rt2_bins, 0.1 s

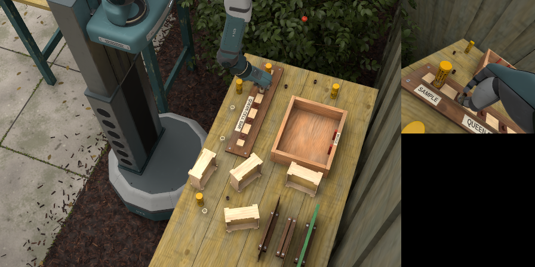R 474 131 56, -1 17 -98, 100 3 0, 4, tips 16 33 124, 17 60 125, 6 45 64. Camera 800 -906 1662, -25 42 -87, 92 39 -8

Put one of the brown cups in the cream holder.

0 128 127 132 128 128 128 240 128 128 128 127 128 128 128 128 130
